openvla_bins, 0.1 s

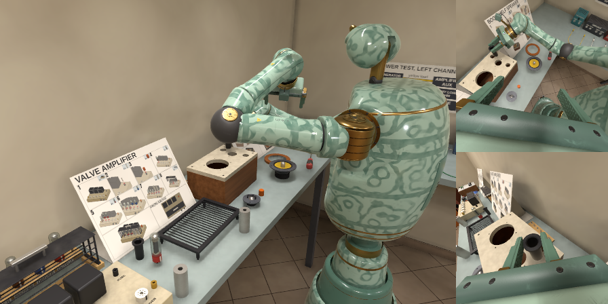R 3 -81 1494, -80 57 -19, -44 -34 83, 34. L 196 -174 1143, 10 41 91, 98 13 -16, 110. Base. Camera 735, 0 -92 -40

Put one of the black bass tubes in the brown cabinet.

123 129 128 128 127 129 64 128 128 128 128 128 128 255 128 128 128
